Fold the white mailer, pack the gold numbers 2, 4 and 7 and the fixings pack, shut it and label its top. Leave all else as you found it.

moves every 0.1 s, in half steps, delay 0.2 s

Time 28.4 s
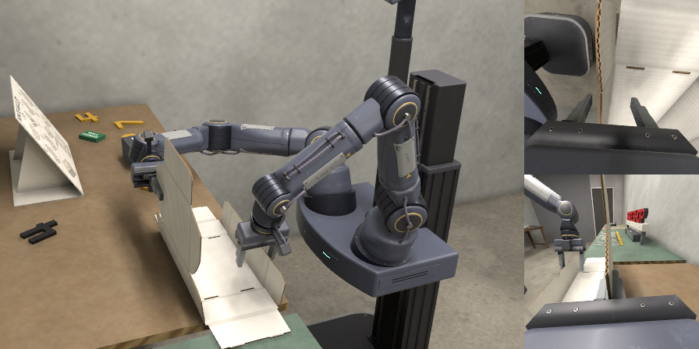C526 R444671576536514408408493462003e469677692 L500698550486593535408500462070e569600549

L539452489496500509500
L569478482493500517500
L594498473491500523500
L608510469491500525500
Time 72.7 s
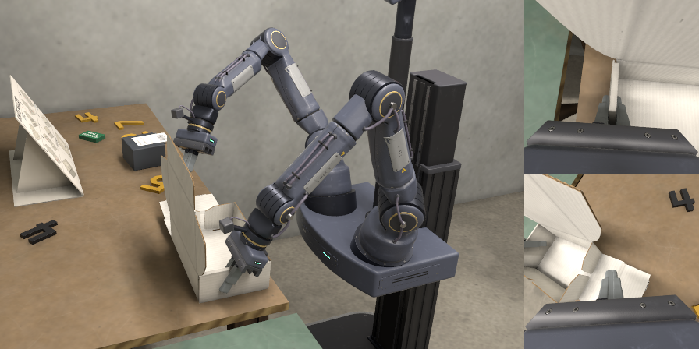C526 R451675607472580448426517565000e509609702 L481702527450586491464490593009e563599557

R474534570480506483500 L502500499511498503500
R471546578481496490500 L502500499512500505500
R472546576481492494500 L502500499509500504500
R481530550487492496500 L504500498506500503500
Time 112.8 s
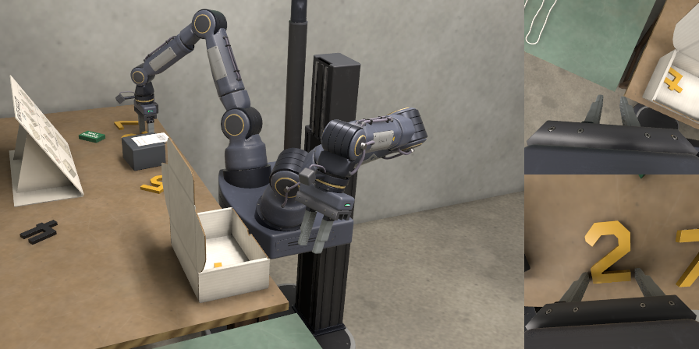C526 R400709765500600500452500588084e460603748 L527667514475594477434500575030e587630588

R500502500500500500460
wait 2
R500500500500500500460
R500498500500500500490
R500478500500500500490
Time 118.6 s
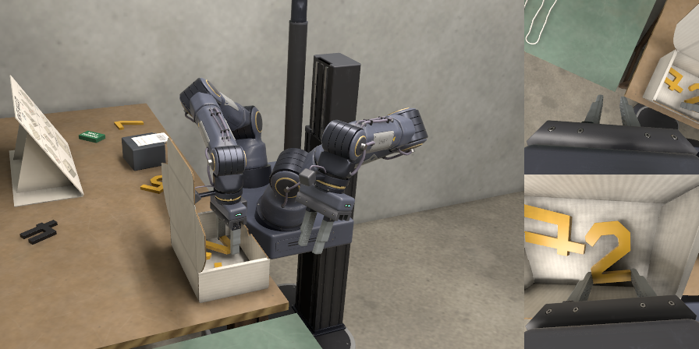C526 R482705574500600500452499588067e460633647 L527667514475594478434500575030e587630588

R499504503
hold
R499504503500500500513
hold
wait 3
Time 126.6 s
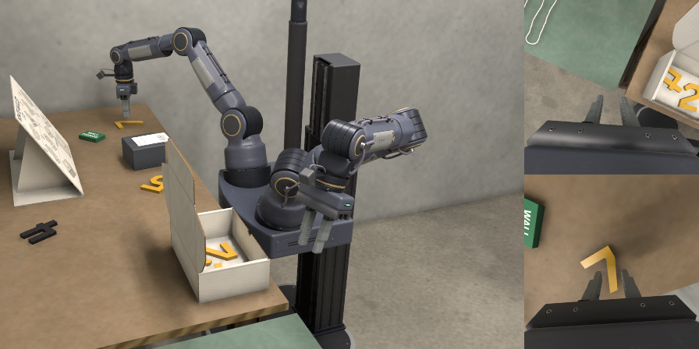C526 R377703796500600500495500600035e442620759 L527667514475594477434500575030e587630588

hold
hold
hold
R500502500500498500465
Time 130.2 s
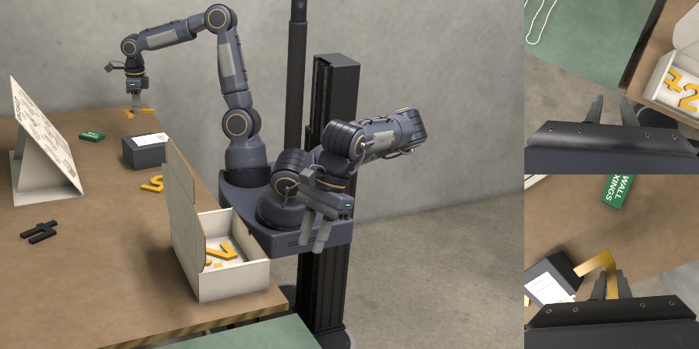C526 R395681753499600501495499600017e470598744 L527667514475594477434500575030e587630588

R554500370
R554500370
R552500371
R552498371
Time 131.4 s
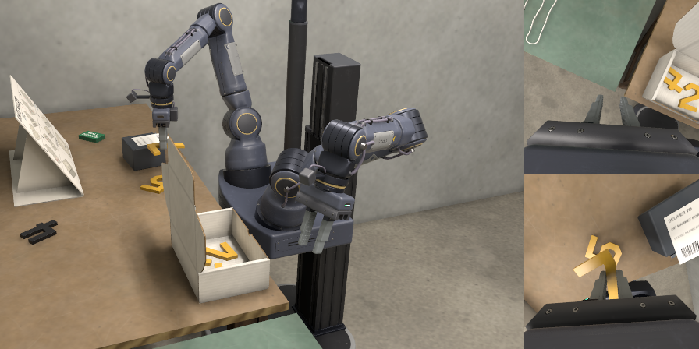C526 R431679669499600501495499600017e465598738 L527667514475594477434500575030e587630588

R552500371
R554500370
R554500370
R553500373
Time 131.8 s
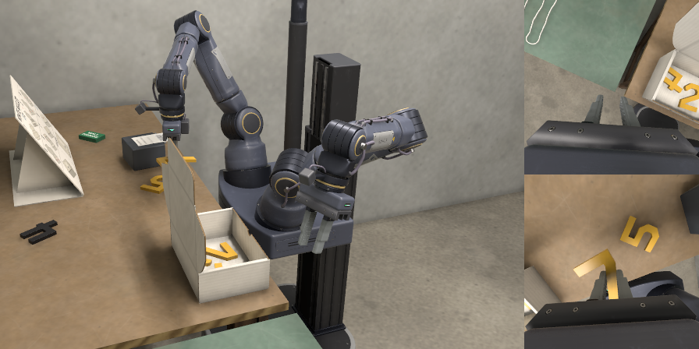C526 R441679646499600501495499600017e449601721 L527667514475594477434500575030e587630588

R554498370e489532375
R554498370
R551500374
R552500371
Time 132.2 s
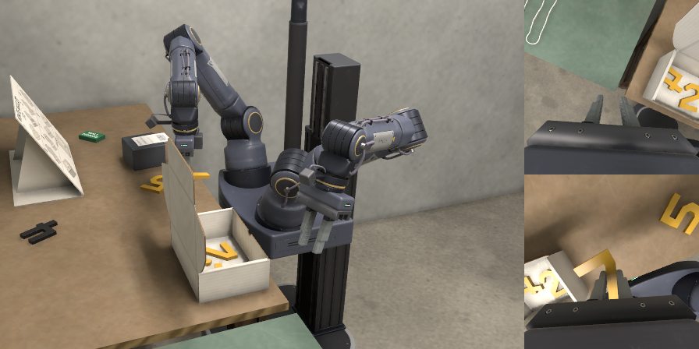C526 R454678616500600501495499600017e444606695 L527667514475594477434500575030e587630588

R551500374
R549504382
R540520400e547562403
R530540423
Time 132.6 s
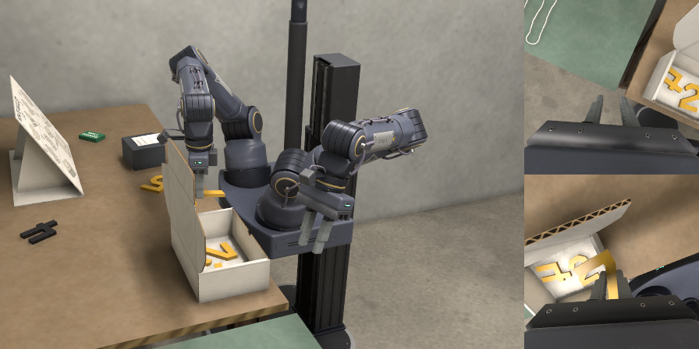C526 R465678589500600501495499600017e451616668 L527667514475594477434500575030e587630588

R515566456
R508586480
R498590496
R498584501
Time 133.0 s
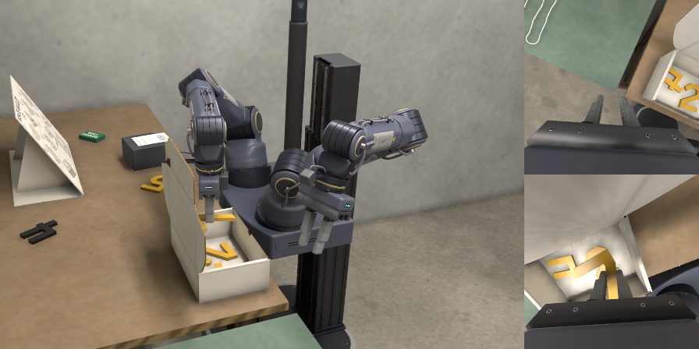C526 R471688575499600501495499600017e459627652 L527667514475594477434500575030e587630588

R499568503
R499550503
R499530503
hold
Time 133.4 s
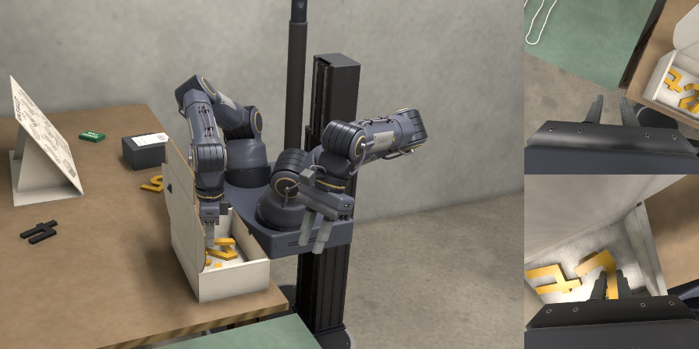C526 R471704575500600500495500600017e457631650 L527667514475594478434500575030e587630588

hold
R499504503500500500514
hold
hold
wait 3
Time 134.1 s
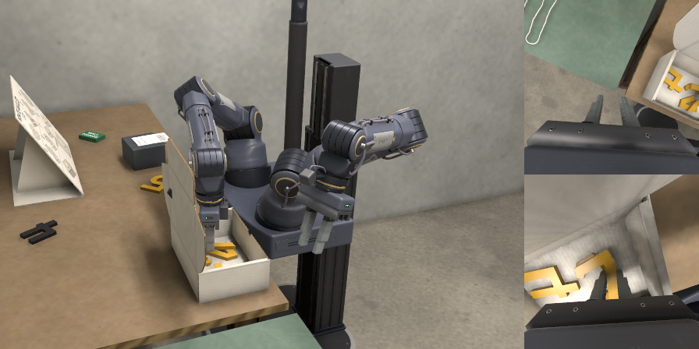C526 R471706575500600500495500600017e457632650 L527667514475594478434500575030e587630588

R499500503
R499478503
R499450503e501490506
R499422503
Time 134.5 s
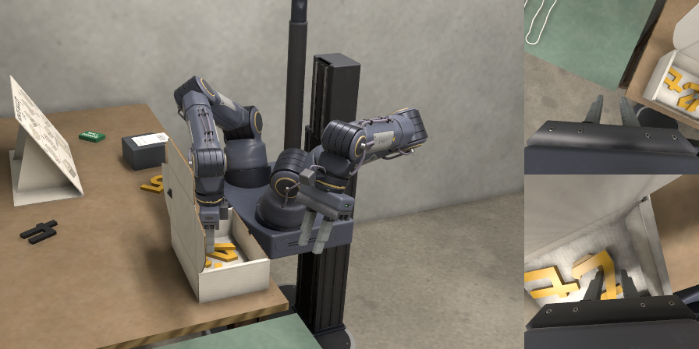C526 R471706575500600500495500600031e456632650 L527667514475594478434500575030e587630588

R498408501
R501396502
R501400502
R501432502
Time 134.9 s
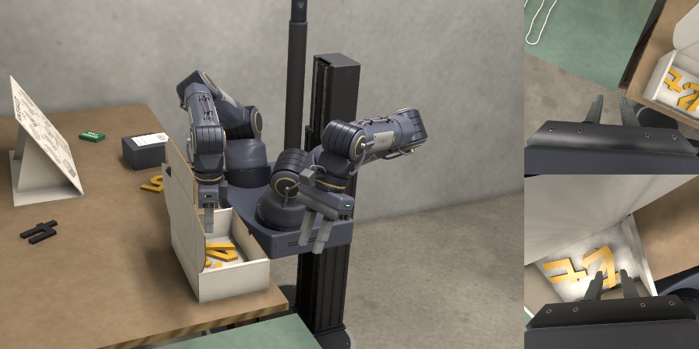C526 R471689575500600500495500600031e458629652 L527667514475594477434500575030e587630588

hold
R499502503
hold
hold
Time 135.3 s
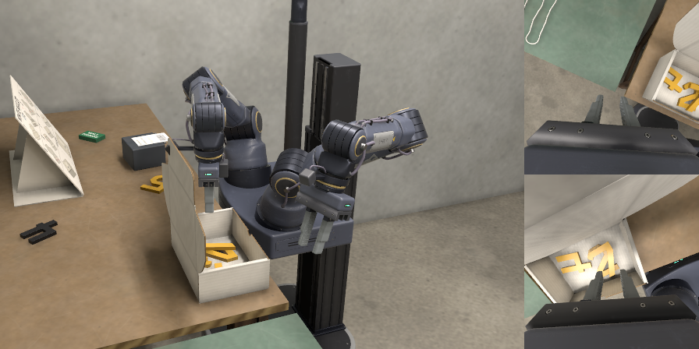C526 R471677575500600500495500600031e462626652 L527667514475594478434500575030e587630588

hold
R499500503
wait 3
R487498549501504502537
R476496596500506504500e446436587
R467494623501508506500e443428611
R469496627502510508500e460436613
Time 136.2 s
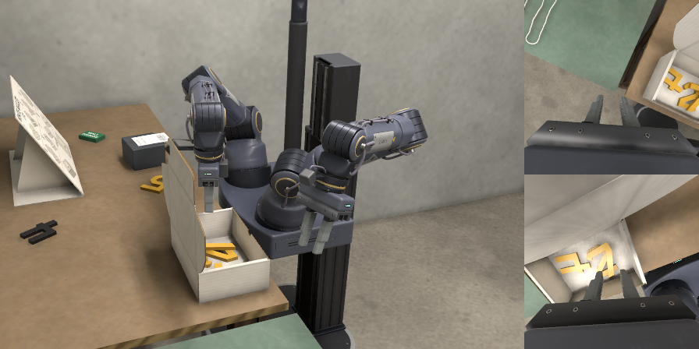C526 R471678578499600501496499600031e460623655 L527667513475594478434500575030e587630588

R467496632502510508500
R467496635501510506500
R463494637503510505500
R461494633504510507500
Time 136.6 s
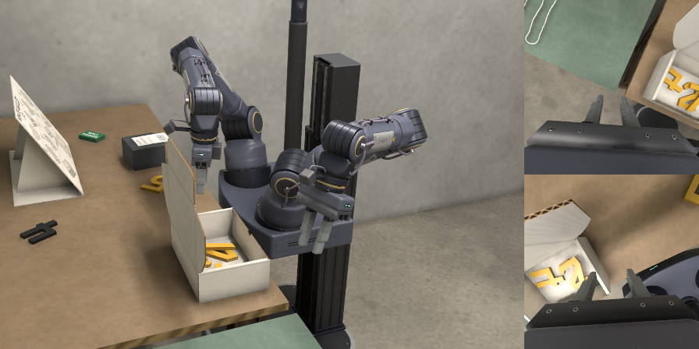C526 R464676604494600501502499600062e451609679 L527667514475594478434500575030e587630588

R452498629504510507500
R442500623504510507500e516478613
R430500616504510507500
R421502611502508508500
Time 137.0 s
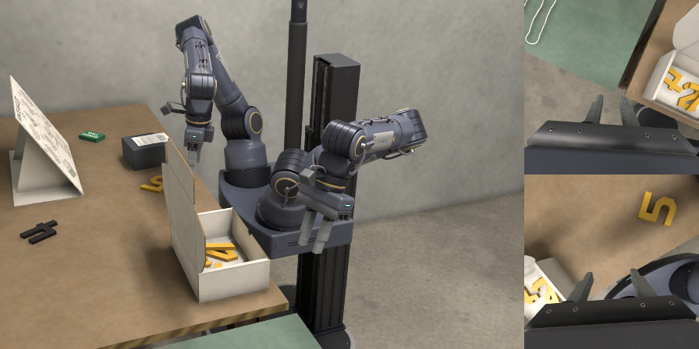C526 R457675628489599503508498600068e452600705 L527667514475594478434500575030e587630588

R417502609502510508500
R416504612502510508500
R414504612504510507500
R417502609504510507500
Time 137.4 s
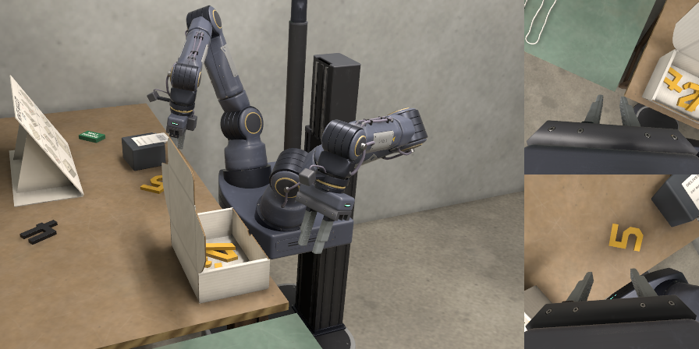C526 R439675654484599505516498599068e459597726 L527667514475594478434500575030e587630588

R416502607503510510500
R415502610503510510500
R417504609502508508500
R417504609502510508500
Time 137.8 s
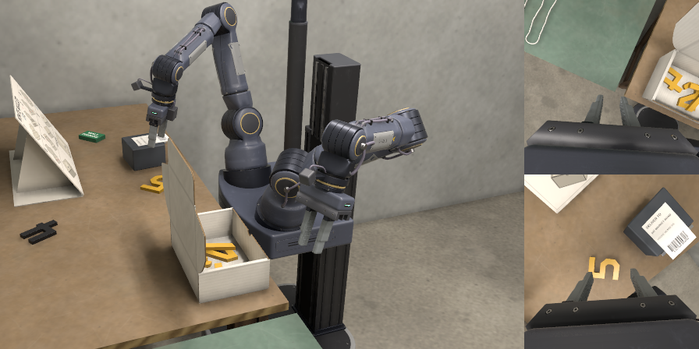C526 R422676677479597508524497597068e470597738 L527667514475594478434500575030e587630588

R417504609503510510500
R416502607503510510500
R415502610503510510500
R415504610502510508500
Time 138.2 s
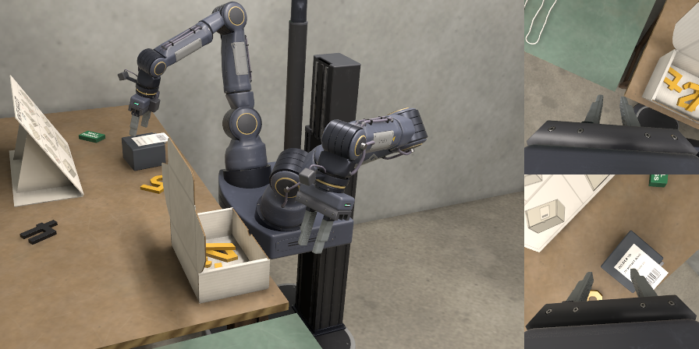C526 R404676700474596511530498595068e476596742 L527667514475594477434500575030e587630588

R415504610502510508500
R414504608502510508500
R413502611503510510500
R414504608503508510500
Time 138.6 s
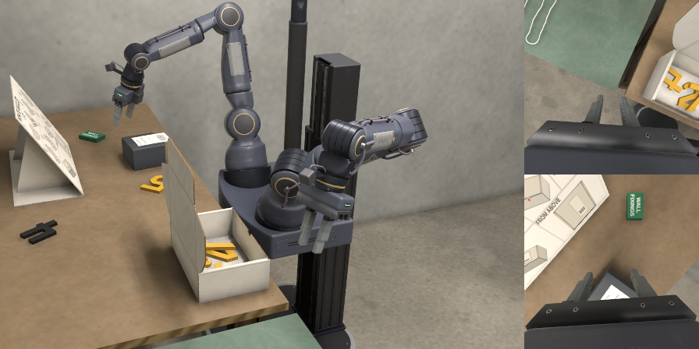C526 R389677720470595513536498593068e474597742 L527667514475594477434500575030e587630588

R424504596502508508500
R436508581501508506500
R453510556501506506500
R471514531
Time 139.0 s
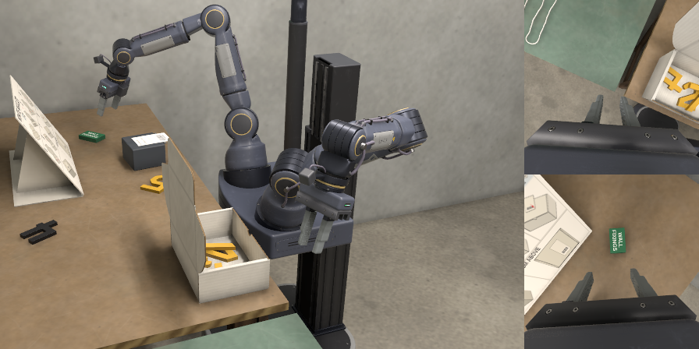C526 R372677742466592517542499591068e464599742 L527667514475594477434500575030e587630588

R486514512
R492516506
R495512503
hold
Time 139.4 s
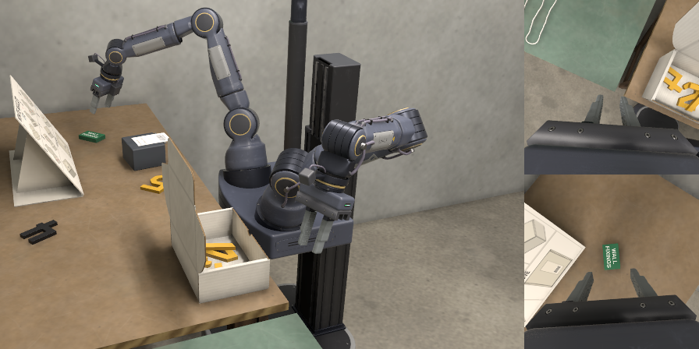C526 R363679753464591518545500589068e458601742 L527667514475594477434500575030e587630588

hold
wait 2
R502502499
R501502497
hold
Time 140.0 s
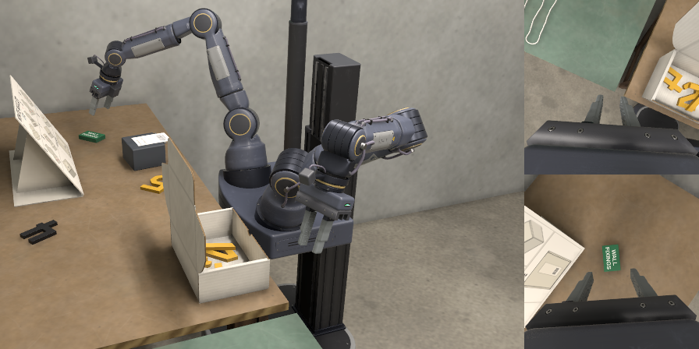C526 R362681753464591518545500589068e457602742 L527667514475594477434500575030e587630588

hold
hold
R486538507
R471572513500498500500e452526512
R464590517
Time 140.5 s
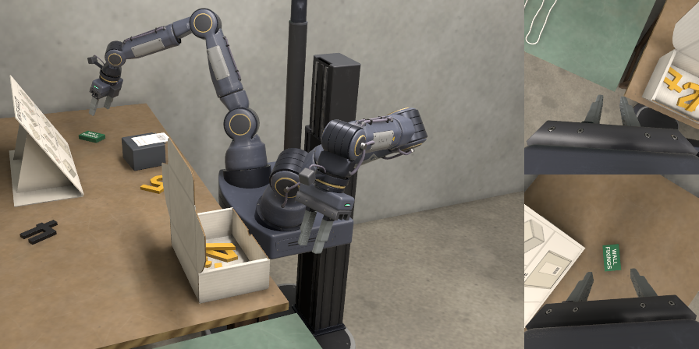C526 R362681753463591518545500589068e457602742 L527667514475594477434500575030e587630588

R466584518500498500500
R469574514
R475562513
R480550510
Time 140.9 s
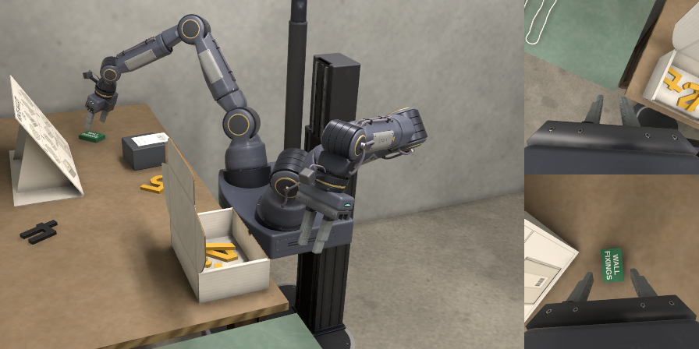C526 R356697756464591518544500590068e447608744 L527667514475594477434500575030e587630588

R486536507
R493520504
hold
hold
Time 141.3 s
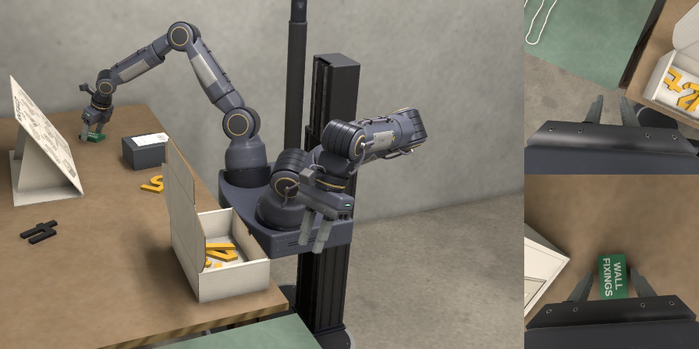C526 R351706758464591518544500590068e439613745 L527667514475594477434500575030e587630588

R500500500500500500495
hold
R500502500500500500495
R500502500500500500495
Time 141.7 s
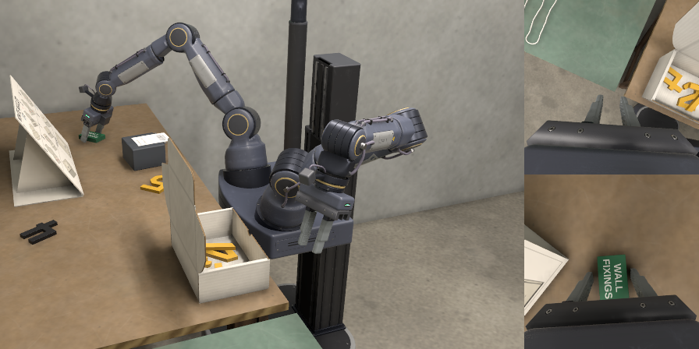C526 R351708758464591518544500590068e439614745 L527667514475594477434500575030e587630588

hold
hold
hold
R503502501500500500495
hold
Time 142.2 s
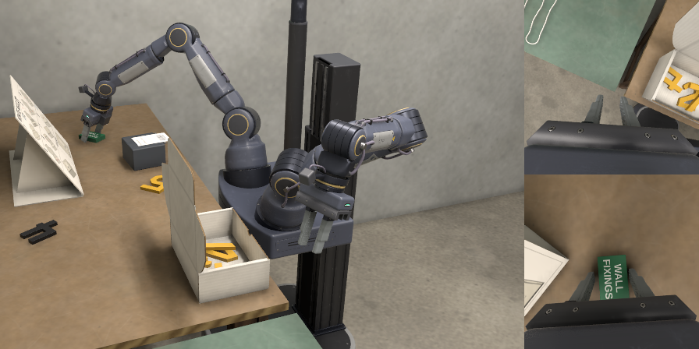C526 R351708758464591518544500590058e439614745 L527667514475594477434500575030e587630588

R501502502500500500495
hold
R500500500500500500495
hold
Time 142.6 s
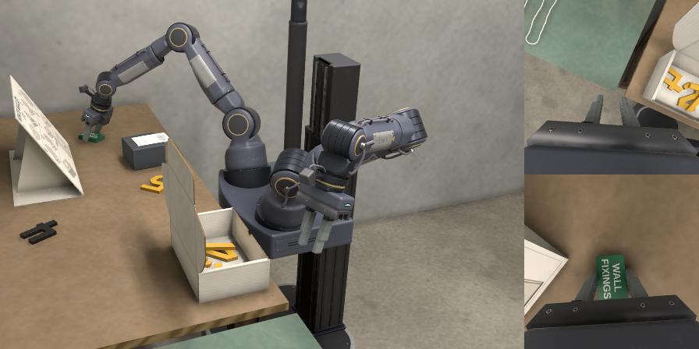C526 R351708758464591518544500590050e439614745 L527667514475594477434500575030e587630588

R500502500500500500495
R502498499500500500504
R507476496
R514450493
R527426486
R538410482
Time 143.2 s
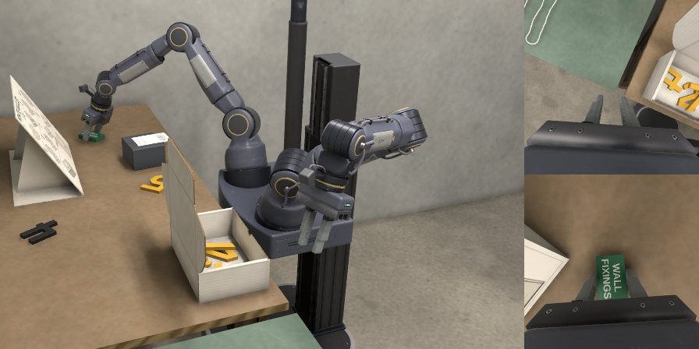C526 R351708758464591518544500590049e440613744 L527667514475594477434500575030e587630588

R545400479
R543408480
R529438487500500500500
hold
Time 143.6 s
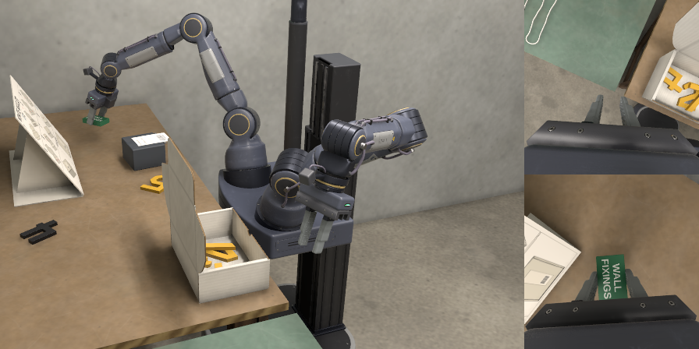C526 R357691755463591518544500590048e452605743 L527667514475594477434500575030e587630588

R500502500
hold
hold
hold
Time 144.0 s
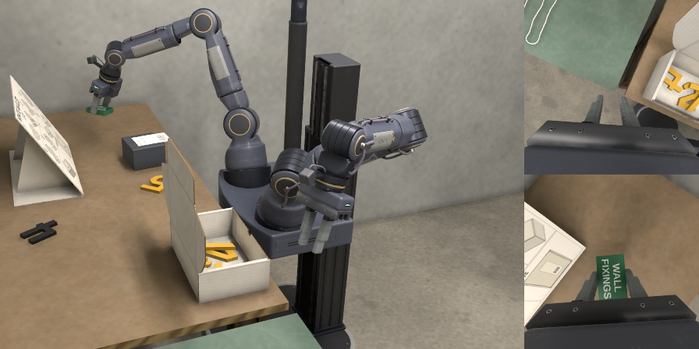C526 R362681753463591518544500590048e457602742 L527667514475594477434500575030e587630588

hold
R499502503
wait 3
R535498455500490500500
R568496410500480500500
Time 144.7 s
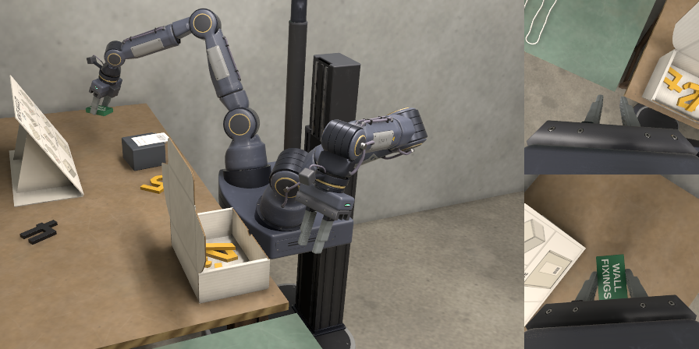C526 R362681753463591518544500590048e457602743 L527667514475594477434500575030e587630588

R585494386500476500500
R582496389500476500500
R584496388500476500500
R584496388499474498500
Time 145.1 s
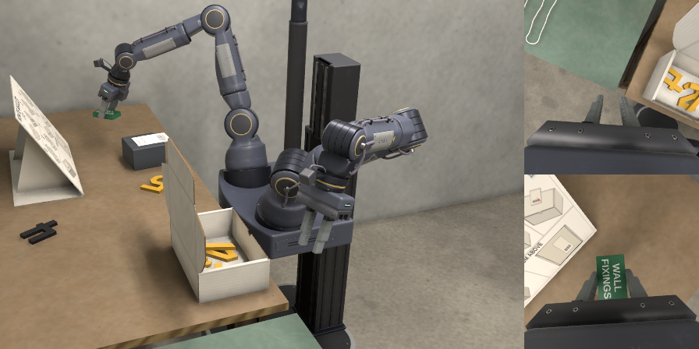C526 R373680738461591514534500594048e467598742 L527667514475594477434500575030e587630588

R585496386499474498500
R584496388499476498500
R583496387499476498500
R584498388499476498500
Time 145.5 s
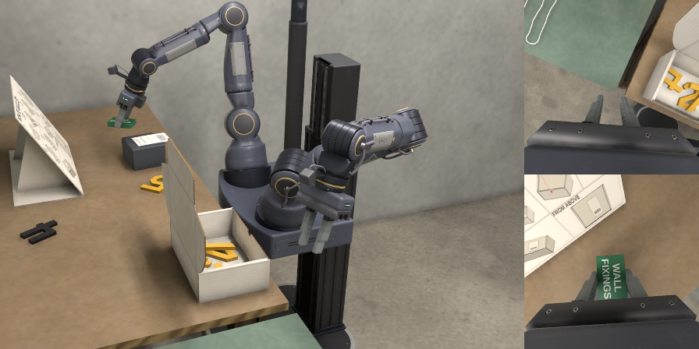C526 R390679715459591507516499599048e479596743 L527667514475594477434500575030e587630588

R583496387499474498500
R584496388500474500500
R585496386499474498500
R584496388499476498500
